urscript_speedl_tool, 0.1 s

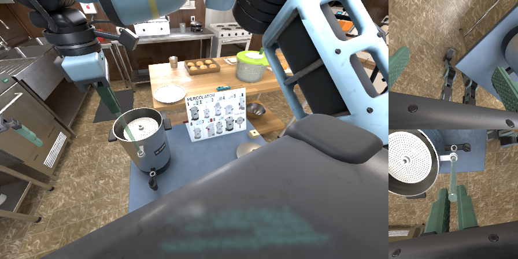R -196 194 257, 0 100 1, 43 1 -90, 11. L -507 307 190, 1 100 -1, 71 0 70, 110. Base. Head -27 47. Camera 718, 0 74 68, 100 0 0

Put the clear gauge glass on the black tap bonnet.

speedl(in_tool([0.001, -0.004, 0.023, 0.00, 0.00, 0.00]), a=5) # right
rq_move(237) # right
speedl(in_tool([0.000, 0.000, 0.000, 0.00, 0.00, 0.00]), a=5) # left
rq_move(0) # left
set_base([0.000, 0.000, 0.00])
set_head([0.00, 0.00])
